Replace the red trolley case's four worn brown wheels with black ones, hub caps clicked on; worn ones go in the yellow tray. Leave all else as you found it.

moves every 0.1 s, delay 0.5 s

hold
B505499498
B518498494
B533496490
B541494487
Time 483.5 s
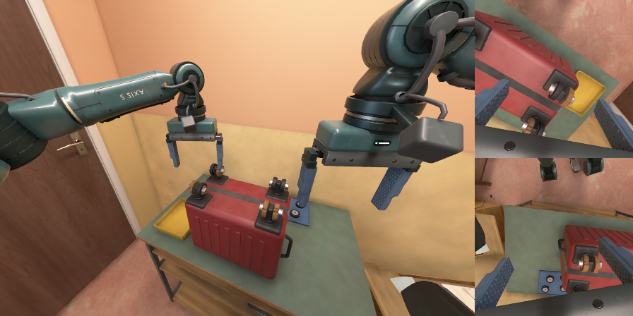C528 R543549298500600499400500504110e612507272 L473558344500600499400500504110e415521302 E503528

B537495488
B523497493
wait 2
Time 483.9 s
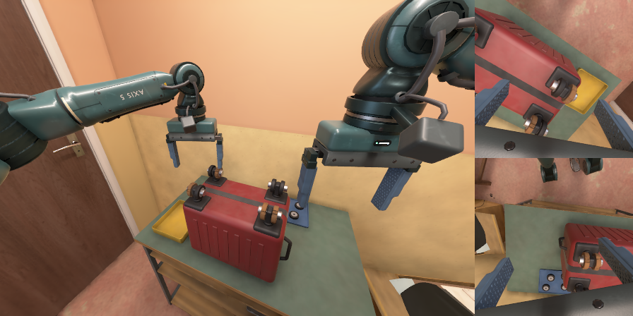C528 R543548298500600500400500504110e611507271 L473558344500600500400500504110e414521299 E503528

hold
hold
hold
hold
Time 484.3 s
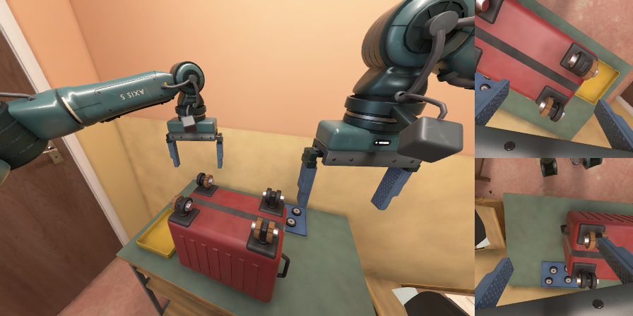C528 R543549298500600499400500504110e612507272 L473558344500600499400500504110e415521301 E503528

hold
E500507
E498526
E497546
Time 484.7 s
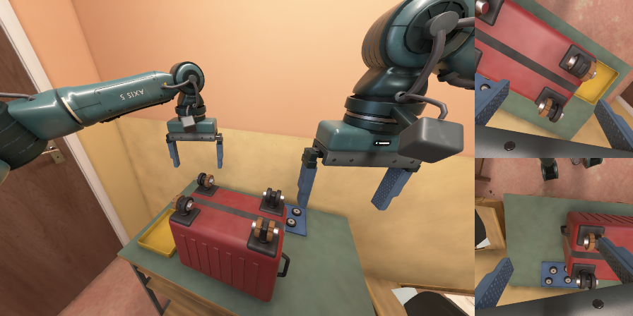C528 R543549298500600499400500504110e612507272 L473558344500600499400500504110e415521302 E503528

E497552
E498539
hold
hold
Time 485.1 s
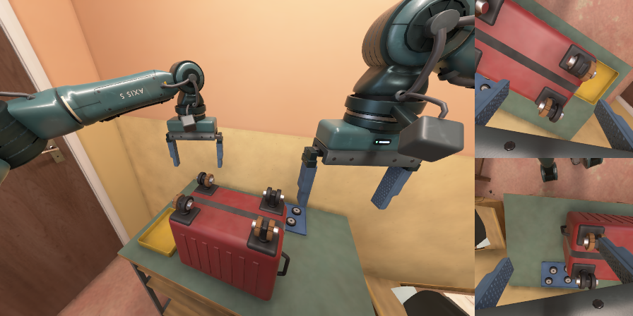C530 R543548298500600499400500504110e612507272 L473558345500600499400500504110e414520302 E503530

hold
hold
hold
hold
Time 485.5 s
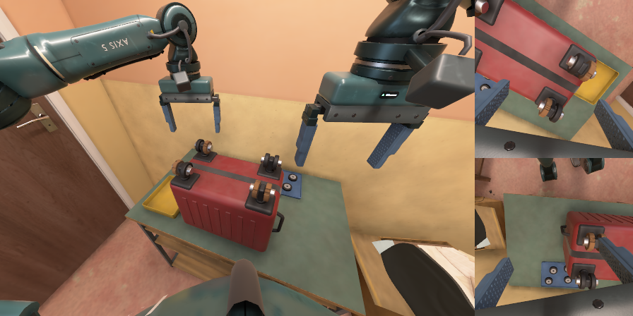C540 R542544300500600499400500503110e611503275 L472554346500600499400500503110e414516302 E502540

R497506498495502503478 L502504501499498495460
R494511496489505506500 L504508502498496491460
R492514496486507507500 L505511503497494488460
R491514495485508508500 L506511503497494487460
R489515493483509509500 L507510502497492485460
R488515492481510509500 L507510503497491484460
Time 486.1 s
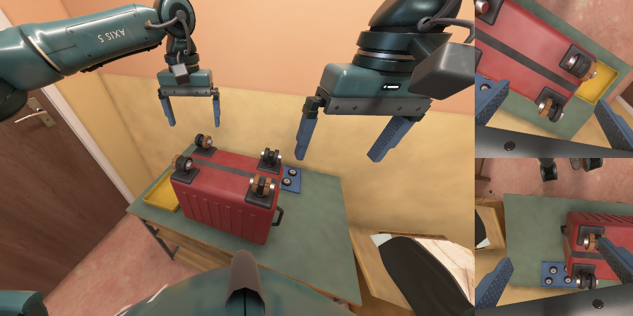C541 R542544300500600499400500503108e611503275 L472554346500600499400500503110e413517302 E502541

R487515492478512509500e503516507 L508510504497490483463
R486513491476513510500e505517505 L508509504496489482500
R486511491475514510500 L508507505495488481500
R485509491474515509500 L508506505495487480500
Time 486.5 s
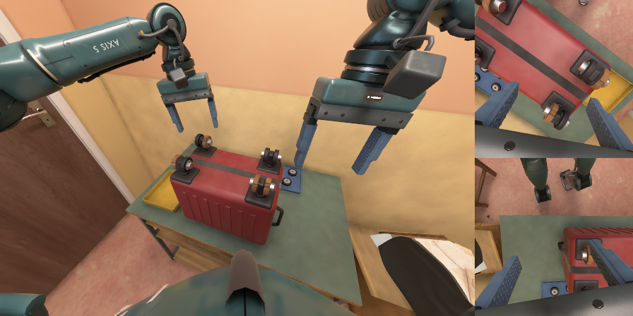C541 R538550298488597479402491515088e613509278 L475558347518598496402518494079e408523302 E502541

R485507493473515509500 L507505506494486480500
R485504494473515508500 L506503506494485481500
R486501496472515508500e504519502 L506501507494485481500
R487499498472515507500 L505500507493485482500
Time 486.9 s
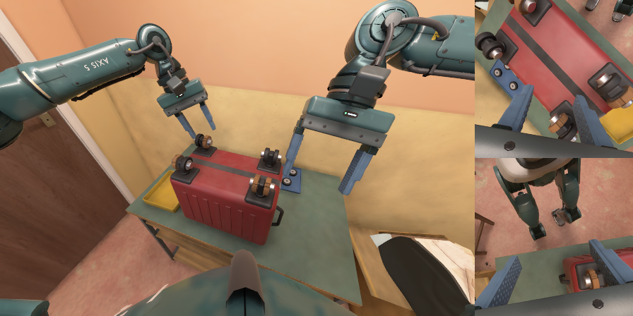C541 R533555294470583454408486535088e614517281 L478562348542591496411541478043e401531299 E502541

R488497501472515506500 L503499507493485482500
R489496503472514506500 L503498508493485483500e488513489
R489494506472514506500 L503497508492485483500e488510488
R490493508471514506500 L502497508491486483500
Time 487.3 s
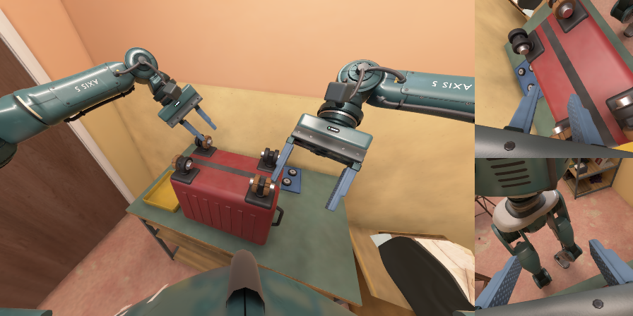C541 R526558291446552434421496561088e616526283 L481563351569573502435562455037e395539295 E502541

R492493511471514505500 L501497509491486483500
R494493514471513505500e505516495 L501496509491485484500
R495492517471513505500e505514495 L500496509490485484500
R496492520471513505500e504513495 L500496508490485484500
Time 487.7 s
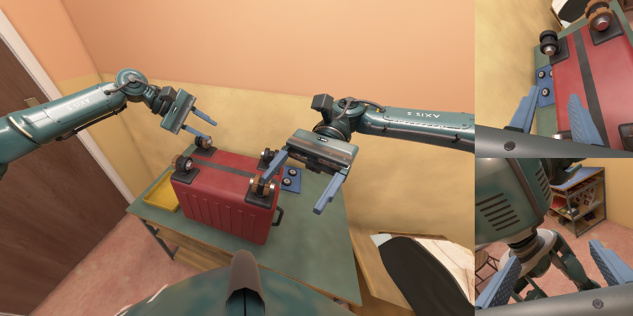C541 R522557292431523431433515573088e618534283 L482563354582557510460568439037e390544291 E502541

R498493522470512505500e505512494 L500497509489486484500
R499493524470512505500 L500496509489486484500
R501495527470512505500 L500497509488486484500
R503496529471512506500 L500496508488486484500
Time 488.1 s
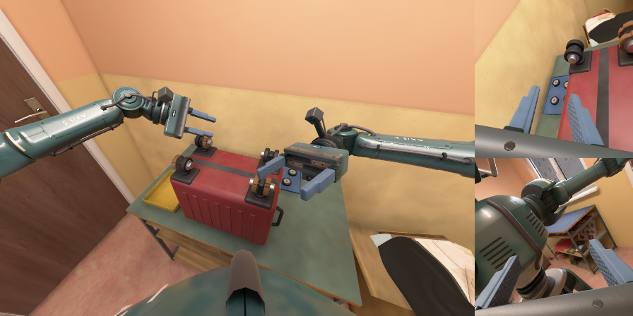C541 R518553298417487446447545572088e620541281 L483561358590536524495564423037e387549287 E502541

R504498530471511506500 L501498508487486484500
R505500531470511505500e504506493 L501499509487486484500
R507502532469511505500 L501500509486487484500
R508504532470511505500 L502501509485487484500
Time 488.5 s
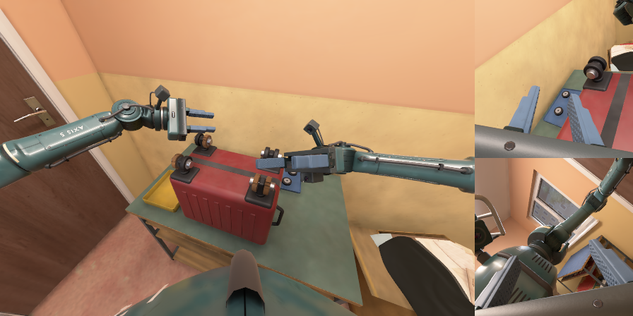C541 R517550306411466469454567558088e622545278 L483559362590522536521551416037e385552284 E502541

R509506532470510505500 L503502509484487484500
R509509531469510505500 L504501509484486484500
R509511530469509505500e504502493 L504502509483486484500
R509513528469508505500e503501494 L504504510482486484500
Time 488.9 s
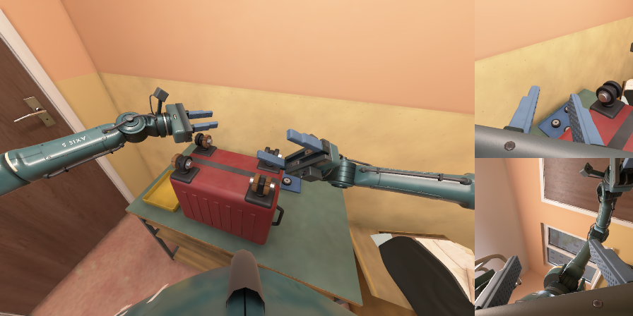C541 R519550319412452501455583532088e623549275 L483559365585510551547527416037e384554283 E502541

R509516526469508504500e503500494 L504507511481485484500
R508518523469507504500e504499494 L505508512480484485500
R507519520469505503500e503498495 L505509512479483485500
R505520517469504502500e503495496 L504509512478482486500
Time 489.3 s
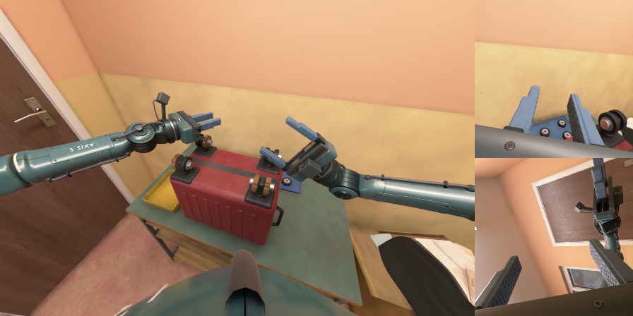C541 R523553332418454535451587500088e625552272 L484560369576505565565495425037e386549286 E502541

R503521512469502502500e502492498 L502511512477481487500
R500519508471500502500 L501510512477480488500
R499517505473498501500 L499510511477480489500
R498515502475496500500 L498509509477480491500
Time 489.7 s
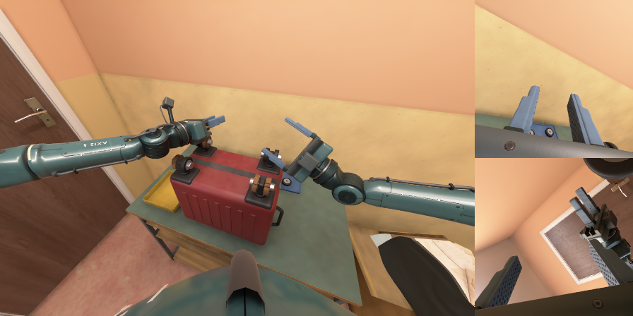C541 R526560342425471559445577468088e626551270 L486562374561509579575460447037e391545292 E502541

R499513500477495501500 L495507506476479492500
R499510500480494501500 L494506503475479493500
R500507500482492502500 L492504499475480494500
R501506501483492502500 L491502496475481494500
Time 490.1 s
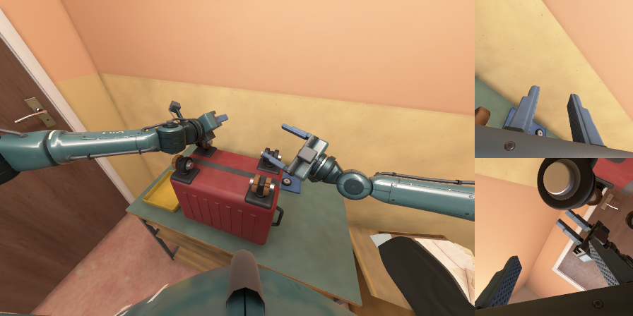C541 R527569347426500567443553437088e627548270 L487567379539530587573433491037e399540299 E502541

R505505501485492502500 L492500491474483495500
R506501502488492503500 L493497487474485495500
R508501502490493503500 L493494484475487495500
R509500503492493504500 L494493482477489496500
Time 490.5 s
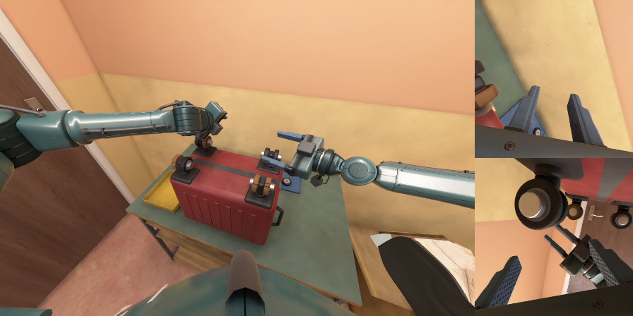C541 R526573347421517559448533421088e627549269 L485570381520553582564429530037e407534303 E502541

R510500504493494504500 L495491481479492496500
R511501504494495503500 L497490481480494495500
R511501503495496503500 L498490483482496496500
R509500502496497503500 L498491486486497497500
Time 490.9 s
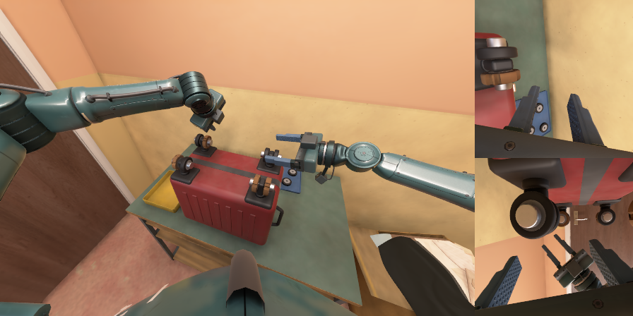C541 R528574348414524544458512410088e626557268 L481569376508581558545445570037e413529306 E502541

R506500502498498502500 L499494492492498498500
R502500501
L500500500
hold
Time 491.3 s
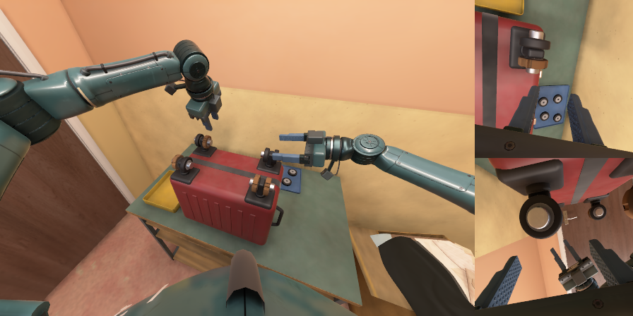C541 R532574349410524536464503407088e625560268 L480565369508593536536463586037e416527306 E502541

R500501500 L500501500
R500505500e500503500 L500506500e499502499
R500513500e500511500 L500514500e499510499
R500521500e500519500 L500521500e499518500
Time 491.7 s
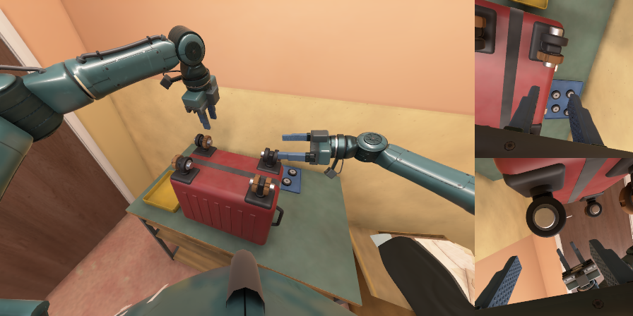C541 R534574350408522533466500406088e625561268 L479563366510596527533471590037e416526306 E502541

R500525500e500522500 L500524501e499522500
R500523500e500521500 L500523501e500521500
R500519500e500520500 L500519500e500520500
R500512500e501516501 L500512500e501516499
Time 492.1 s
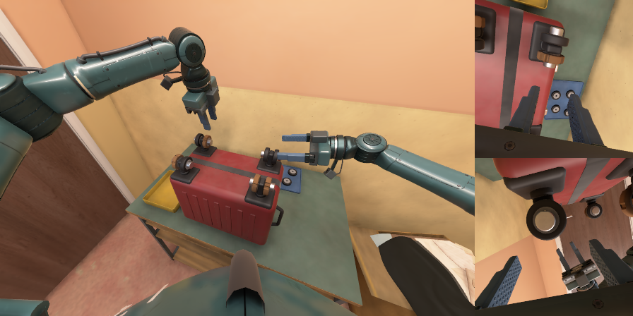C540 R534575350408523533466500406088e625560268 L480564366510596527533471590037e416525306 E502541

Re501508500
hold
hold
hold
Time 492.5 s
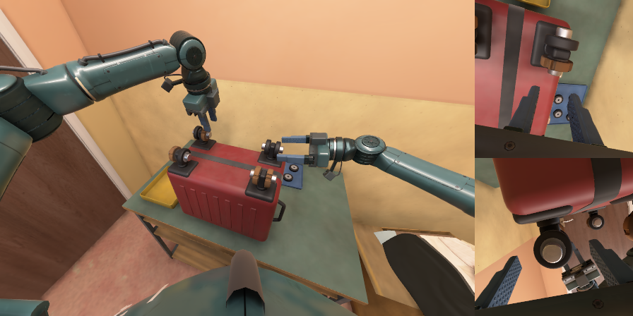C541 R534576350408523533466500406088e625561268 L480565366510596527533471590037e416526306 E502541

hold
R497509502 L499513504
R493517504501500499500 L498523508500500499500
R493519504 L497526510
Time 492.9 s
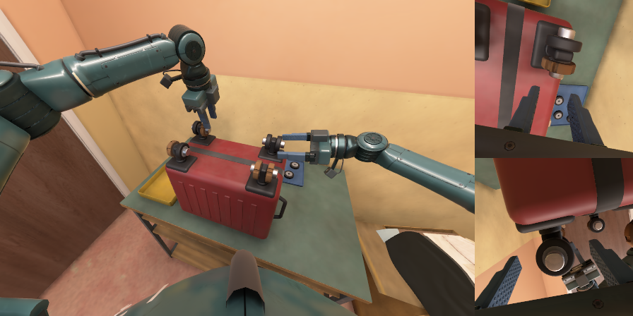C541 R534574349408523533466500406088e625560268 L480563367510596527533471590037e416525306 E502541

R495514502 L496520509
R498508500500500500500 L497513505
R499505500 L497507503
L498502502
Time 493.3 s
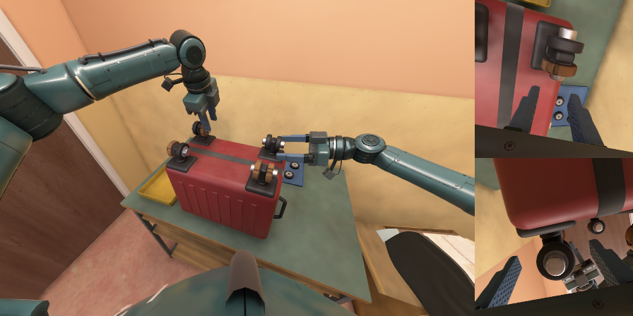C541 R532579350408523533466501406088e624562269 L479569369511596527533471590037e416528307 E502541

hold
hold
hold
R500502500500500500460 L500500500499500500463
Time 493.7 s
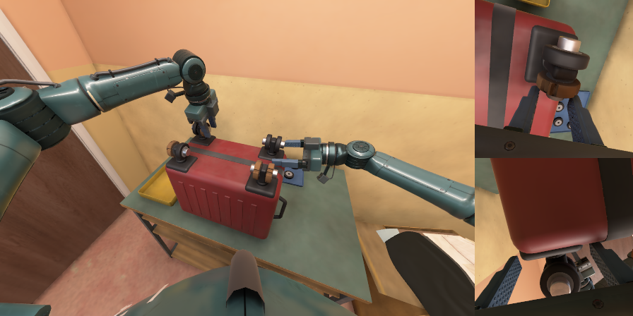C541 R532582351408523533466501406088e623564270 L478574371511596527533471590037e416531307 E502541

R500502500500500500460
R501502500500500499460 L500500500500500500500
R501502500500500499460
R501502500500500499460
R501502501501500499490
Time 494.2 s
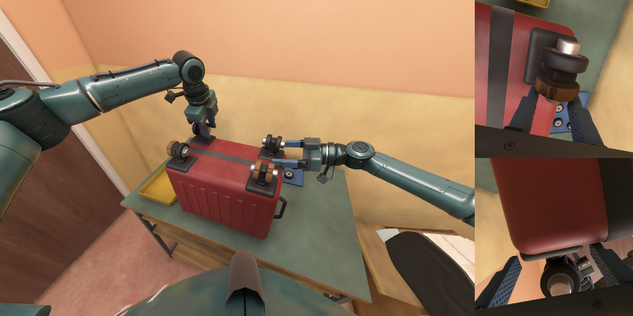C541 R532582351408523533466501406088e623565270 L478574371511596527533471590036e416531307 E502541

R500502501501500499490 L502500499
R499502502501500499490 L505500498
R497502502 L509500496
R496502502 L513500495
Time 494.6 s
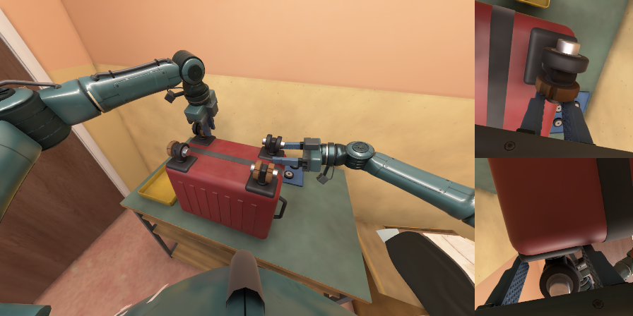C541 R531582350408522533467500406068e623565270 L478574371511596527533471590021e416531307 E502541

L514500495
L510500497
R498502502 L508500497
R500502501 L506500498
R501502500 L504501500
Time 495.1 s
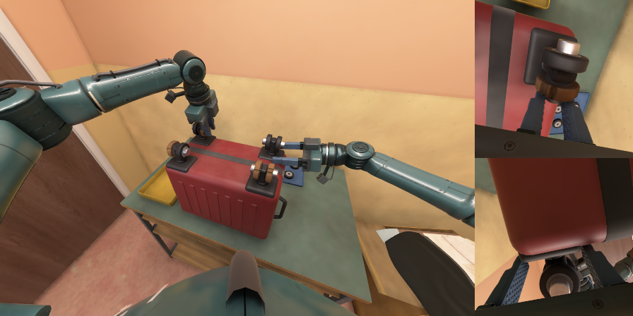C540 R531582351408523533467500406068e623565271 L480574370511596527533471590021e417531308 E502541

hold
hold
L500500500
hold
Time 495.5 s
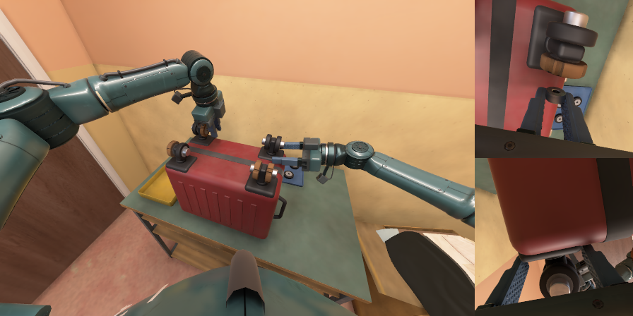C540 R531582351408523533467500406068e623565270 L484573368511596527533471590021e419531309 E502541

R501501501501500499520
hold
L500499500
hold
hold
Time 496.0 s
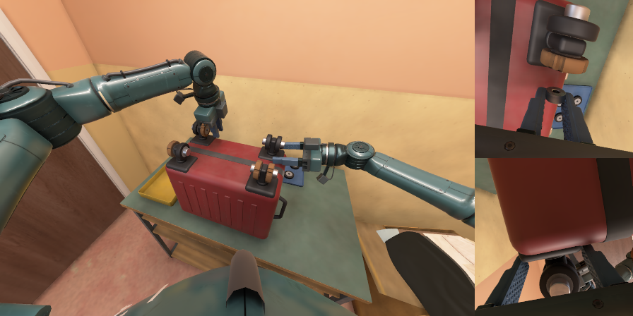C541 R531582351408522533467500406068e623565270 L485574368511596527533471590021e420531309 E502541

hold
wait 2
R501494499500500500500 L499498499
R503482498 L499494498
R501467499500500499500 L498487498
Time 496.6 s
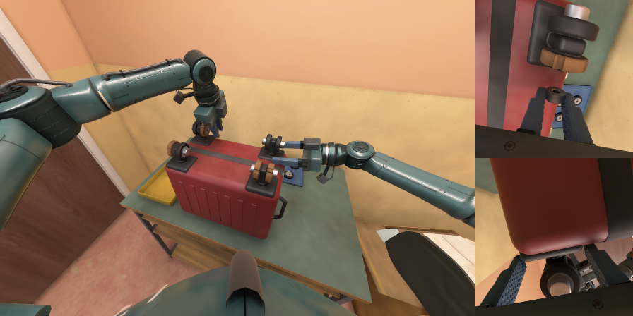C541 R532582351408523533466501406084e623565270 L485573368511596527533471590021e420531308 E502541

R496456500500500498500e504474506 L495482498
R485453503499500495500e499468515 L491479499
R473457507498501491500e491464525 L487479501
R463465511497501487500e480460536 L485479504
